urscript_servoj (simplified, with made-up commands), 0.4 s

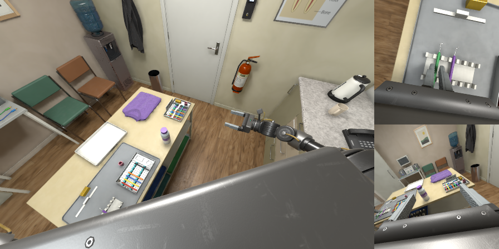R joints -10 57 -16 94 -14 31 -131, 478 -378 298, 69 71 -16, 70 -70 -14, 110. L joints 34 53 -137 106 31 -68 -38, 172 440 46, 27 33 -91, 78 -63 0, 12. Torso joints 934. Base. Camera 119 -19 882, 54 -15 -83, -26 -96 0
right: servoj([-0.1712, 0.9982, -0.2749, 1.6443, -0.2466, 0.5445, -2.2855])
right: rq_move(0)
left: servoj([0.5941, 0.9266, -2.3966, 1.8441, 0.5362, -1.1834, -0.6560])
left: rq_move(228)
set_torso([0.934])
set_base([0.000, 0.000, 0.0000])

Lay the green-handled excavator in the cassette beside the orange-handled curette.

right: servoj([-0.1720, 0.9989, -0.2739, 1.6464, -0.2464, 0.5431, -2.2845])
left: servoj([0.5537, 0.9374, -2.3247, 1.8200, 0.4900, -1.1636, -0.6676])
set_base([0.000, 0.000, 0.0002])
